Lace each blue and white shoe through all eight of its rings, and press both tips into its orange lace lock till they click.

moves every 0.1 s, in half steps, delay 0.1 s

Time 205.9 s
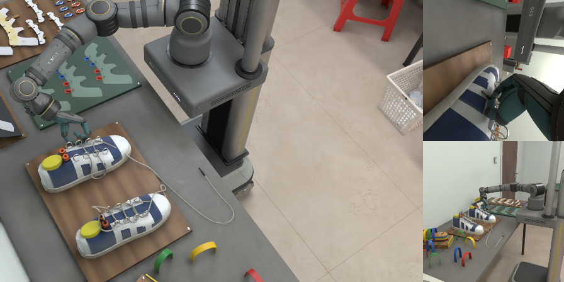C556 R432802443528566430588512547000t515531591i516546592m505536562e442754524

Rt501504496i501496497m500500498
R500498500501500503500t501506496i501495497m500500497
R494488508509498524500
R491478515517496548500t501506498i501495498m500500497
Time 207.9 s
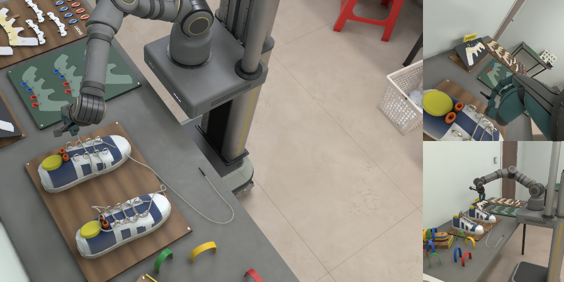C556 R428782442490599490446503584000t515532590i518545591m505537553e457718502

R498494481523422522500
R499496484525422523500
R500498487526420525500
R502500490528416531500e512468526
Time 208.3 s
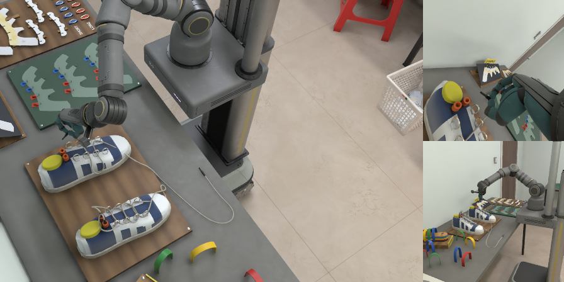C556 R427781439479598498415483549000t515532590i518545591m505537553e460713503

R503504493529410533500e513466533
R505506494530406536500e513464537
R504510495530406536500t502506497i499494496m500501499e515466538
R504514495527412532500
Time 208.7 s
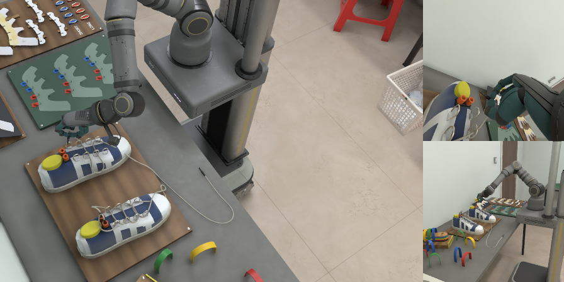C556 R427781437461592498408461495000t515532590i518545591m505537553e463707507

R503518499523430526500
R501520498517448519500
R497530496509470513500
R495540497504484506500
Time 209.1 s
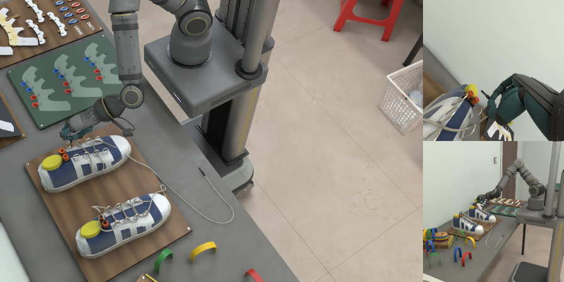C556 R428784436449586492424451457000t516532590i516545591m505538553e465703512

R497534496
hold
hold
hold
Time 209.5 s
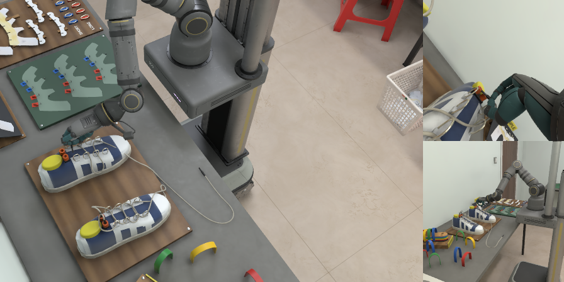C556 R427789436448585490429450451000t516532590i516545591m505538553e462706511

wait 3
R498510499496488500500
R499522497493478501500
R504526491488474497500
R509518485486478493500
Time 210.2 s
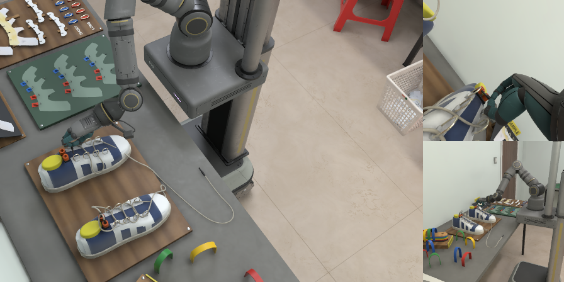C556 R427791435448584484433448447000t516532590i516545591m505538553e461707512

R512512479483484490500e479518517
R509508480482486487500
R506508483484488488500
R502506486485488489500t500504498i501496497
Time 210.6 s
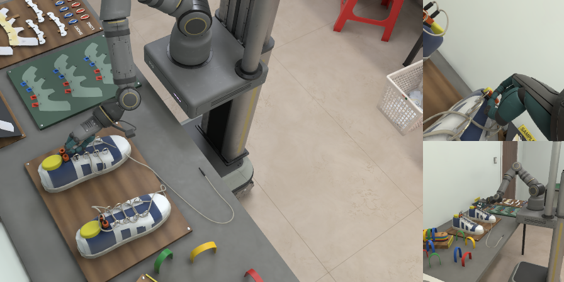C556 R429794431456585471435447445000t516532590i516545591m505538553e458710514

R502504492490492493500t500501499i500498499
Rt500499500i500501500
R500500500t500499500
Rt500498500i499502500
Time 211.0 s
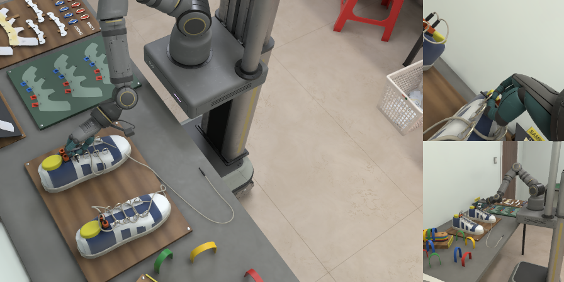C556 R430795430461585464435447445000t516531590i516546591m505538553e456712516

Rt500497500i499503500
Rt500496500i499504500
Rt500498500i500504500m500499504
Ri500503500m500498506
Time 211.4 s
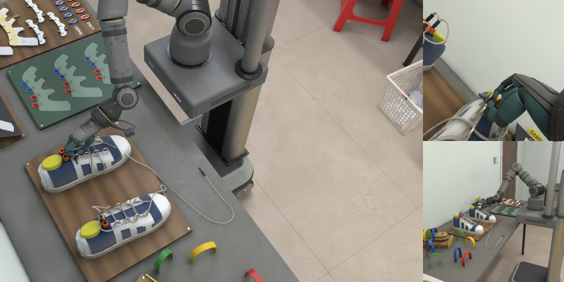C556 R430795430461585464435447445003t516528590i515549591m505538553e456712516

Rt500499500m500499507
R499498502t499499500m500500506
R504488506m500500504
R507476512502502501500
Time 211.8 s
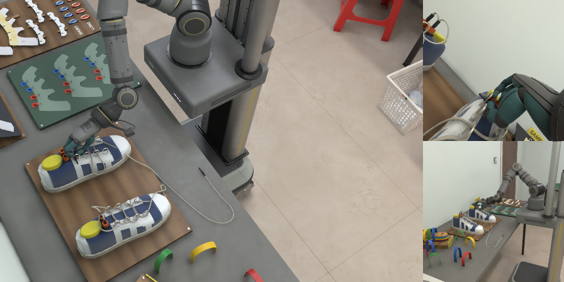C556 R430795430461585464435447445004t515527590i515551591m505537560e456712516

R511470510517514501500
R512472503537528502500m500500501
R511480492553538505500
R514488484560544508500e534504414
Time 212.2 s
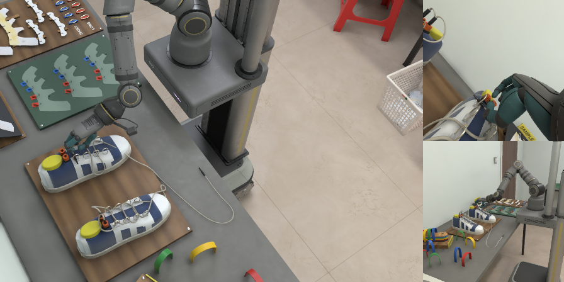C556 R431791431458587474432451446004t515527590i515551591m505536562e461706514

R517496477562540518500e521534399
R520504472561536526500
R515518467554528530500
R509528471545522528500
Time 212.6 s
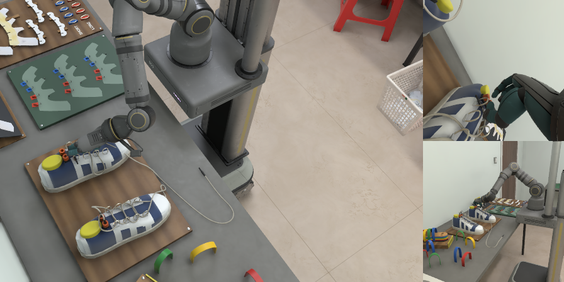C556 R434789428447582521423463448004t515527590i515551591m505536562e466710499

R502526481529514518500
R500514491
hold
R499500502
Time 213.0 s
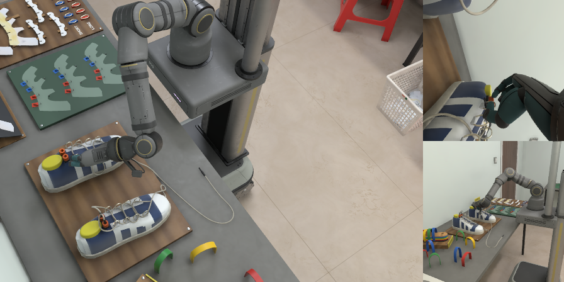C556 R435793426441571538423464448004t515527590i515551591m505536562e469720485

hold
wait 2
R491508500496510498500
R482516500493518497500
R479522503493518497500
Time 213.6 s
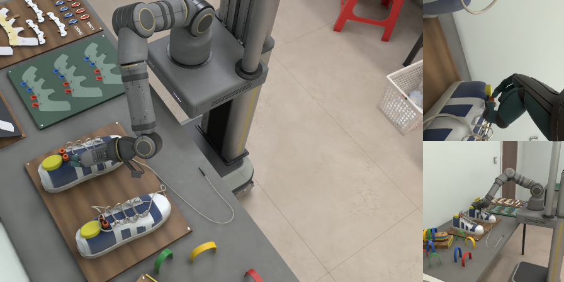C556 R434794426442572539421464450004t515527590i515551591m505536562e469720485

R481518507
hold
R496504505
hold
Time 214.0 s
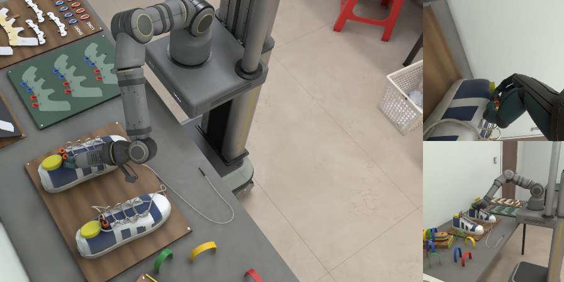C556 R432797426446573540418463456004t515527590i515551591m505536562e468724484

Rt500502500i500498500
Rt500505500i500495500
hold
Ri500495500
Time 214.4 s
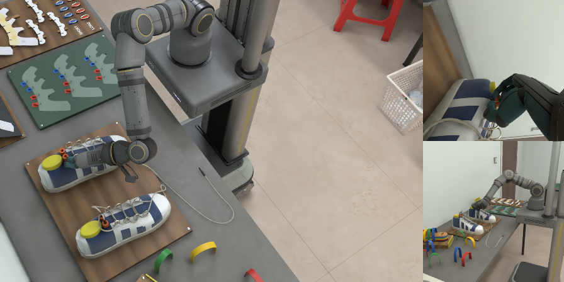C556 R432797426446573540418463456000t515530590i515549591m505536562e468724484

Rt500503500i501495500
hold
Rt500499500i500499500
Rt500501499i500498498m500500499
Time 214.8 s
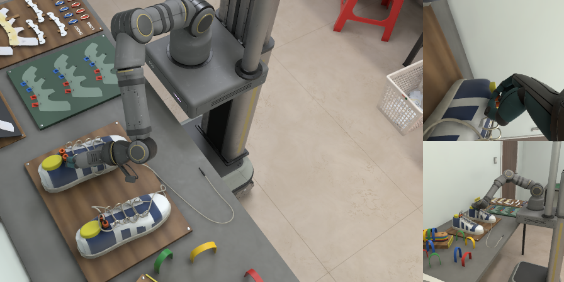C556 R432797426446573540418463456000t515532590i516545592m505536562e468724484

Rt501504497i501496496m500500497
Rt501506496i501495496
R499500502501500498500m500500497
R502506496504498495500t501505498i501495498m500500497
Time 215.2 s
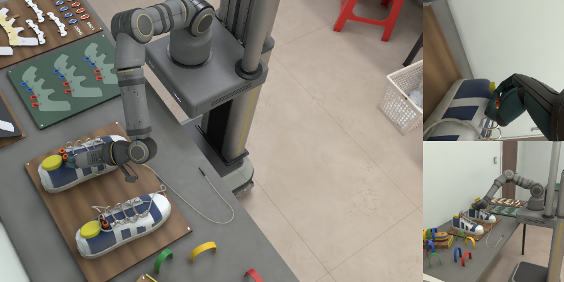C556 R432797426446573540418463456000t515532590i516544591m506537560e468724484

R505514494509494491500t501503499i501497499
R510520489512492488500t500502500i500499500m500500497
R510524489515492487500
R509528491515492487500i500498499
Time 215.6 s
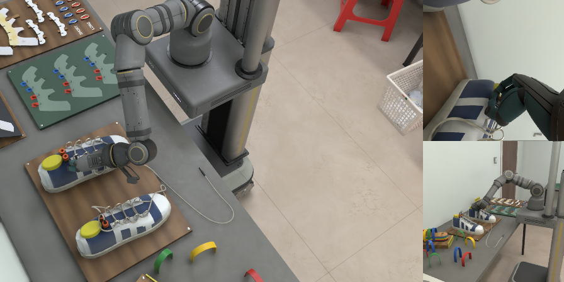C556 R433799425448574543418470452000t515532590i516544591m506537557e468725483

R505532494515492487500
R504530495514492489500
R504526497511494490500i500498499
R503516499t500501500i500499500
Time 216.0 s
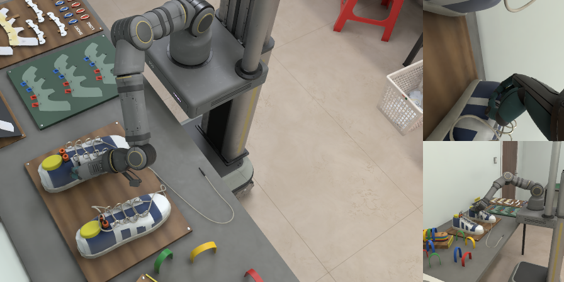C556 R434804424451573547418480446000t515532590i516544591m506537556e468728482

Rt500499500i500501500
hold
Rt500497500i500503500
Rt500495500i499507500m500500502
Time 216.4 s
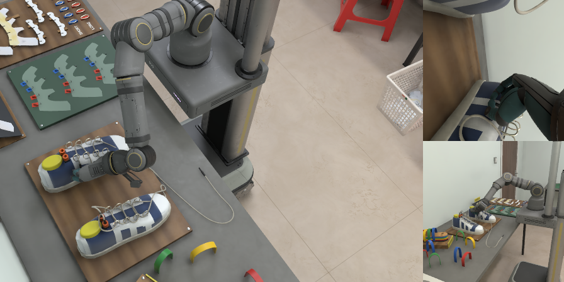C556 R435806424452573548418483445000t514532590i516545592m506537556e468729481

Rt500496500m500500504
Rm500500505
Rm500500504
Rm500500503
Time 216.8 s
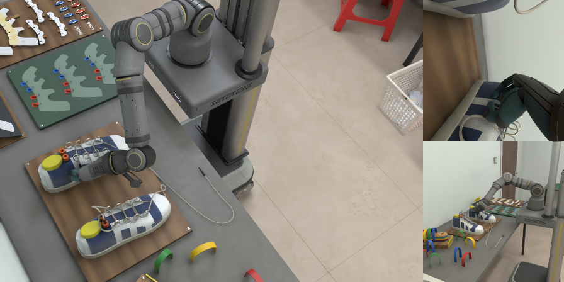C556 R434806424452573548418483445004t514528590i515552592m506536560e468729481

R500498500
R504490495
R509480491
R506470496
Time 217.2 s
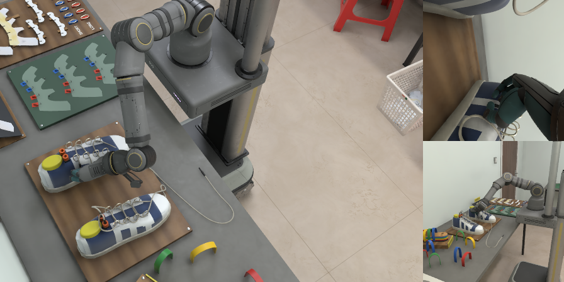C556 R435805423452573548418483445004t514527590i515552592m506536562e468729481

R499464506
R491462514
R489464515
R493476510
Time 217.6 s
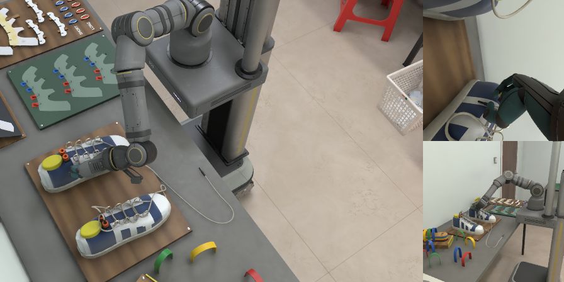C556 R435799424452573548418483445004t514527590i515552592m506536562e469725483

hold
hold
hold
hold
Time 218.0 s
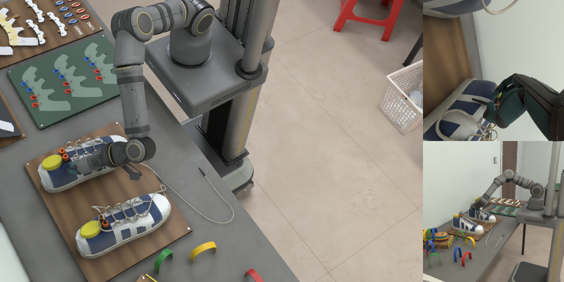C556 R434797425452573548418483445004t514527590i515552592m506536562e468723484

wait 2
R511472505490498489500e489474528
R528446511478496476500e485446555
R559436525467496467500e488422578
R589450542464496463500e498418585
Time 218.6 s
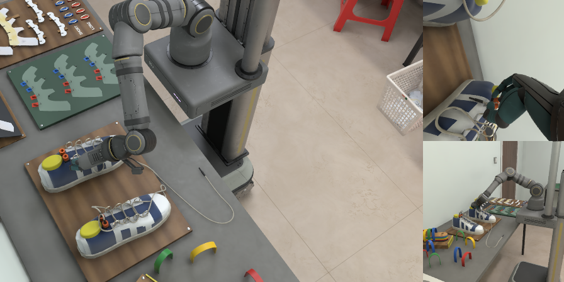C556 R437792425458580542418486445004t514527590i515552592m506536562e467719488

R622468560465496461500e509418588
R641478571465500461500e519422586
R629488563468512469500e523444559
R603498544473530478500
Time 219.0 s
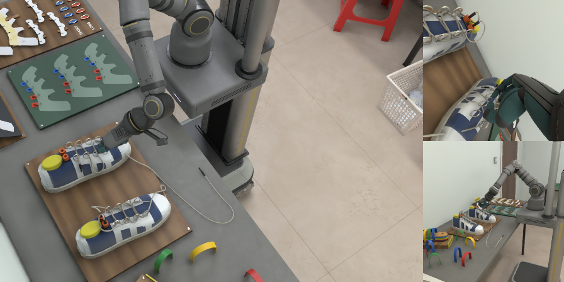C556 R458787434476595522417492446004t514527590i515552592m506536562e468705503

R569510522477554487500
R552516507483572494500
R542520500486582498500
R541520497487584499500
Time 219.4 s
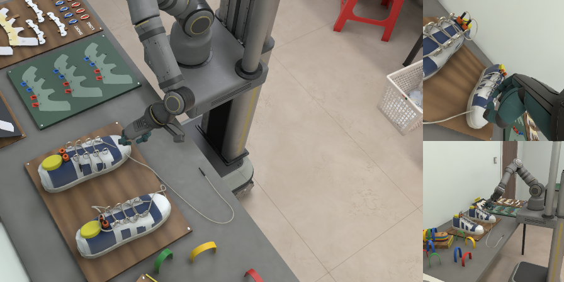C556 R471788438488598514405493470004t514527590i515552592m506536562e471703502

R542520500487584499500
R543520503487584499500
R544518501487582499500e509544449
R544518501487582500500
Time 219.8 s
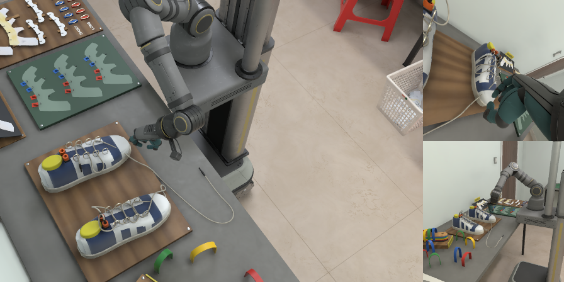C556 R479792438496599510404494526004t514527590i515552592m506536562e473709491

R542516500491582500500
R542514500493582501500
R543512498495582502500
R542512500496582503500
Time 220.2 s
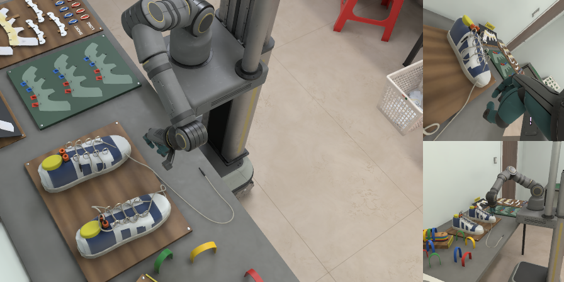C556 R487795437500600506427496569004t514527590i515552592m506536562e475716483

R545512499497584501500
R542510500497584501500
R543510498496584500500
R543512498495582502500
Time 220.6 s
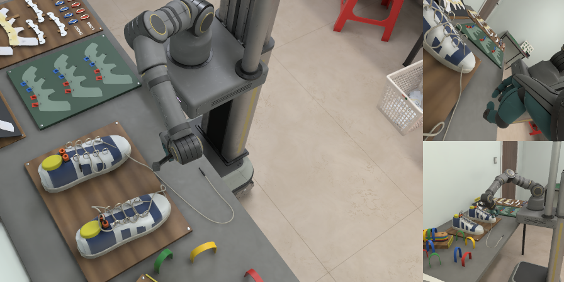C556 R495797437500600504470497595004t514527590i515552592m506536562e477722478

R545514499495582502500
R545516499496582503500
R547518500497586501500e472518509
R549524499498590499500e455532516
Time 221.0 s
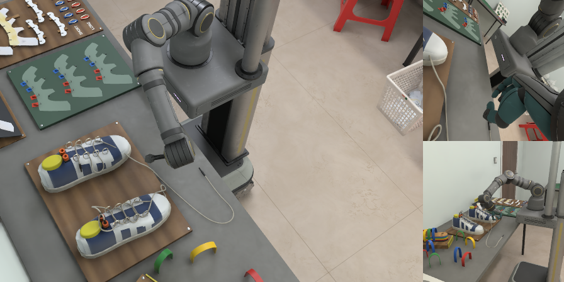C556 R502800437500600501512499599004t514527590i515552592m506536562e476724478

R549530499498596499500e437548526
R552538498498598499500t500499500e433558530
R554544497498584499500e446554525
R554550497499564497500e465550514
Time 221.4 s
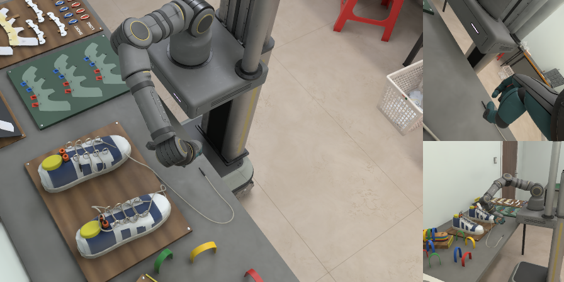C556 R512806436499600500568500573004t514527590i515552592m506536562e468731481

R554560499499538497500e489548495
R549564499e502548486
R535548501
hold
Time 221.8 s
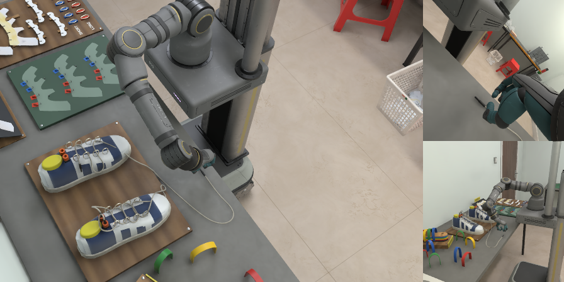C556 R521816436500600500583499556005t514526590i515552592m506536562e464739482

hold
hold
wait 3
R499514502
R500528500499502502500
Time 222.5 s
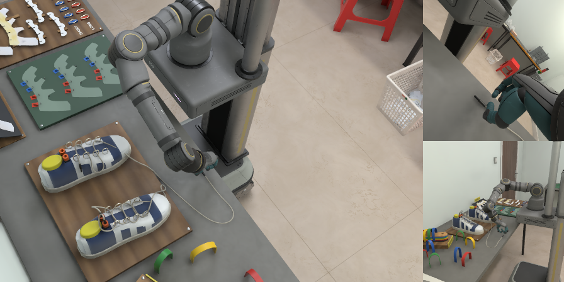C556 R523818436501600500583499556005t514526590i515552592m506536562e465742481

R500536500
R500532500
R499524502
R499518502t500503500i500497500
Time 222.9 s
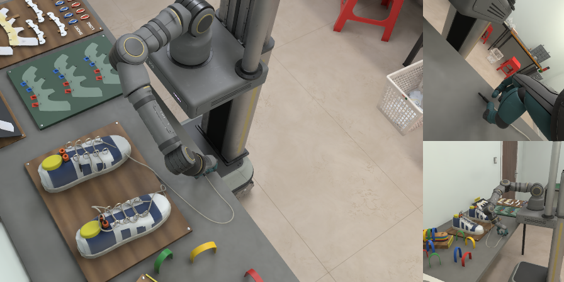C556 R523822436500600500583500555005t514526590i515552592m506536562e465744480

Rt500505500i500495500
hold
Ri500496500
Rt500502500i500496500
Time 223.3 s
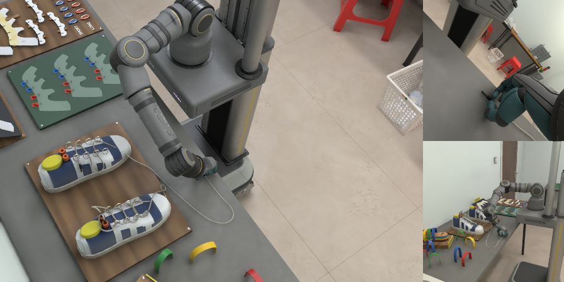C556 R523825436500600500583500555000t514530590i515548591m506536562e466745479

Rt500502500i500496500
Rt500499500i500499500
Rt501501499i501498499m500500498
R497500501t501502498m500500497
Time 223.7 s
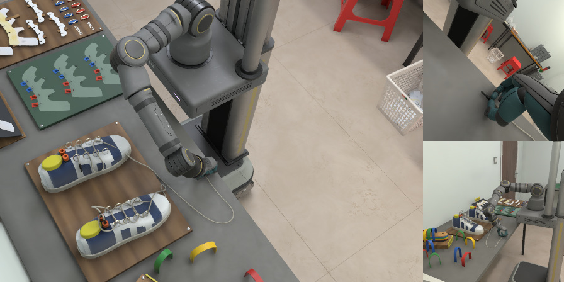C556 R523825436500600500583500555000t514531590i516546592m506536562e466745479

R497490501t501504498i501497499
R497478501i500497499m500500497
R495460502501496498500t500503499m500500497
R487444505499488497500
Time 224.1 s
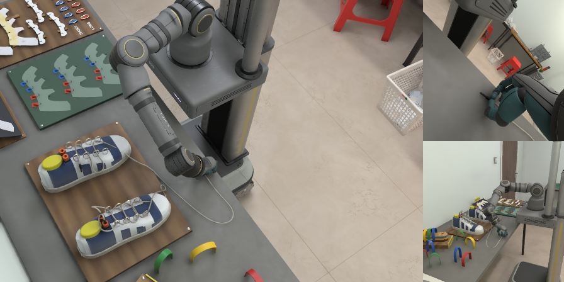C556 R523824436500600500583500555000t515531590i516545591m506536559e465744479

R466428511497466496500m500500497
R448416516494442495500
R433416520494426493500
R428422521494420493500
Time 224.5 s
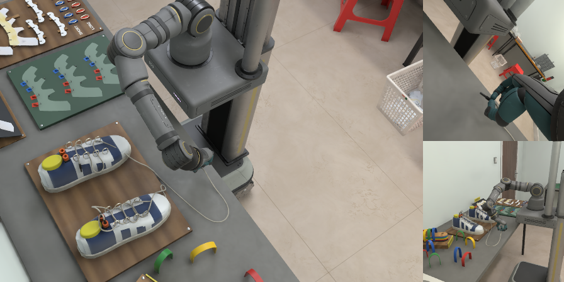C556 R518813437502600498573500568000t514531590i516545591m506537555e464739481

R427438523496418494500
R428452526496418494500
R430468531500418496500
R431476534499418497500e491486515
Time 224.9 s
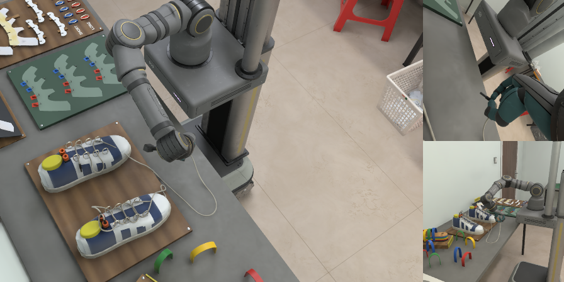C556 R506802440508600497533501594000t514531590i516545591m506536555e463734484

R434482537501418498500e494474517
R434486537500418500500e503448521
R434490537502418501500e510432525
R432494537501418503500e515426529
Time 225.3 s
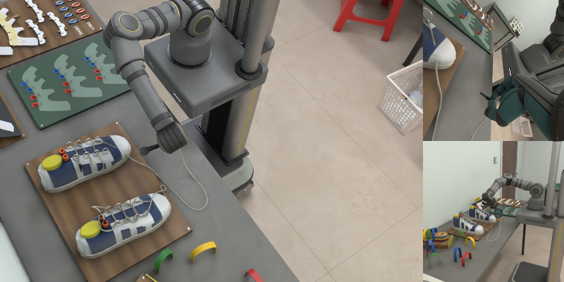C556 R495798446510599501485501599000t514531590i516545591m506536555e462730487

R431496534502420505500e509438533
R430498531500420509500
R430498527499420511500
R431500525501420512500
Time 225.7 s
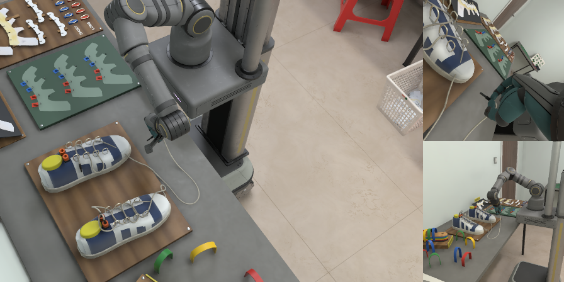C556 R483797452506600505441500581000t514531590i516545591m506536555e464718492

R429498524502420514500
R429500524501420516500
R426498521502422519500e498462561
R429498515501422521500e500464562
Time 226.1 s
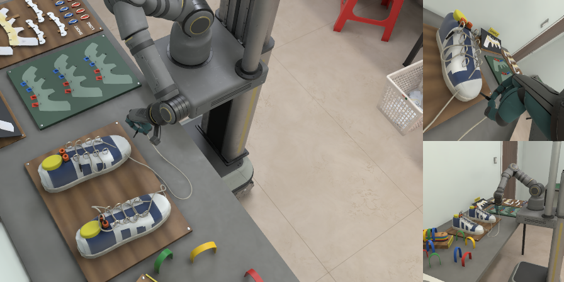C556 R471797456495600506410493544000t514531590i516545591m506536555e463711501

R430496498506420525500e506470549
R430494480511418529500e510472536
R425488462515414534500e512476526
R423484453517414534500e512478526
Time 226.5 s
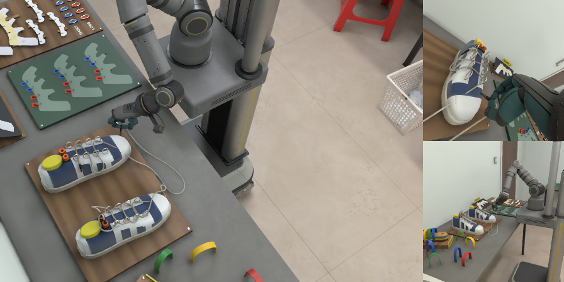C556 R458797456480598503402480498000t514531590i516545591m506536555e463706510

R432482457516426532500e509482524
R447490466512444526500
R467510480507466514500
R483530490
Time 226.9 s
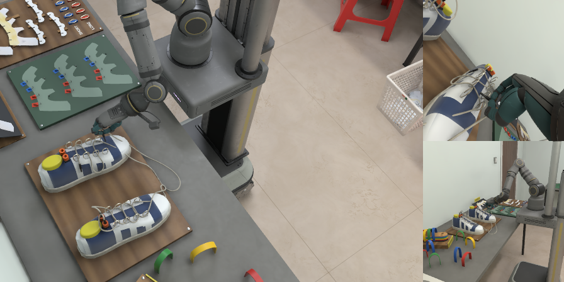C556 R446795449461592499419465453000t514531590i516545591m506536555e465703514

R495530496
R498518499
Ri501496498m500501499
hold
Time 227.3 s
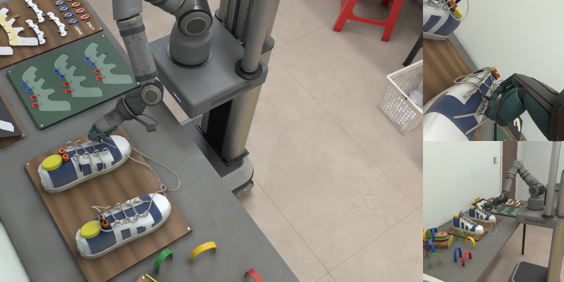C556 R444799447459591497423464447000t514531590i516545591m506536555e462705512

hold
hold
hold
R502510501489506495500
R507522499478508490500
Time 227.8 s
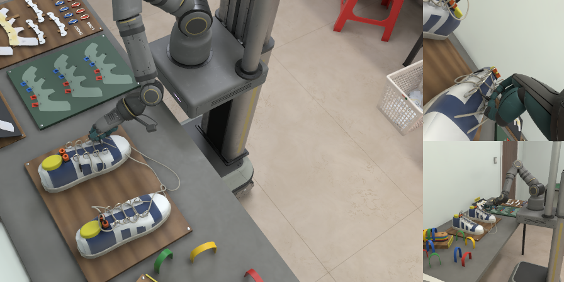C556 R444799447459591497423464447000t515531590i516545592m506537554e462706512

R511524492475506488500
R512518484477500487500
R512514479480494486500
R509512480480492486500e481520513
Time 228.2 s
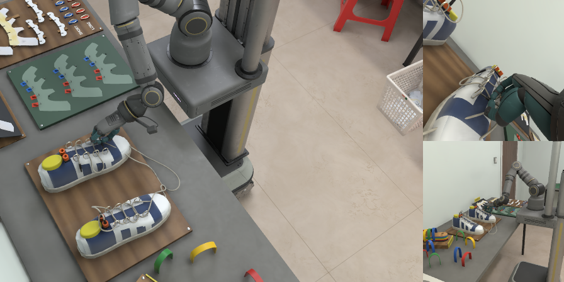C556 R445802446464593487419463454000t515531590i516545591m506537554e459709512

R508512484482492487500
R506510487485492491500t500502499i500497498
R503508493490494493500t500501500i500499500
Rt500499500i500501500
